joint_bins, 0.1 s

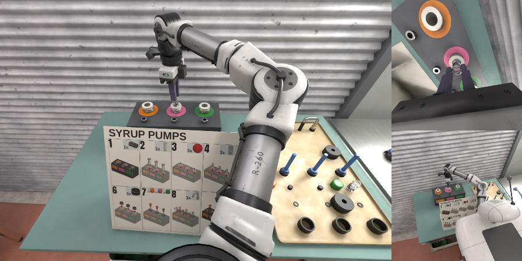R joints 31 111 -90 75 -70 95 -30, 822 90 201, 0 0 -100, 97 -25 0, 20. Torso joints 672. Base. Camera 252 2 567, 72 2 -69, 2 -100 0

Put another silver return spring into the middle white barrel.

129 125 126 131 126 125 129 0 128 128 128 128
